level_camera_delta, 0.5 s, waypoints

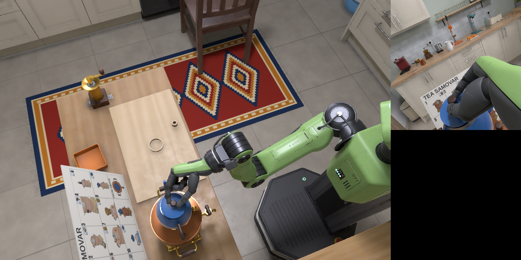R -66 862 217, -35 51 -79, -93 -9 35, 4, tips 15 34 124, 15 61 125, 7 45 63, -10 43 56. Camera 1249, -1 89 45, 100 1 0

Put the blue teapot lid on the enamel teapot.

R498506499503501489496t502517494i503484494m500500500r500500500
